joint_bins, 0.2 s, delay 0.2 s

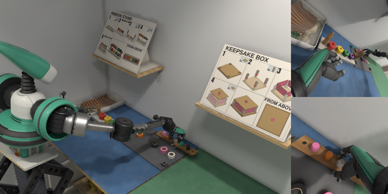R joints 75 41 -81 42 71 -37 17, 690 -426 24, 0 -3 -100, 99 -17 1, 46, tips 15 16 124, 24 77 125, 6 77 125, -10 42 56, -22 41 51. L joints 0 13 5 108 73 -63 29, 460 106 90, -6 -97 -24, -96 -1 26, 22, tips 15 -28 124, 21 -66 126, 4 -66 125, -13 -66 122, -27 -68 109. Torso joints 242. Base. Camera -641 -1279 1165, 68 56 -47, 64 -77 1

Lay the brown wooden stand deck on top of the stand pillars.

131 131 129 133 127 123 129 85 128 128 128 128 128 128 128 128 128 128 128 128 128 128 128 128 128 128 128 128 128 128 59 128 128 128 128 128 128 128 128 128 128 128 128 128 128 128 128 128 128 128
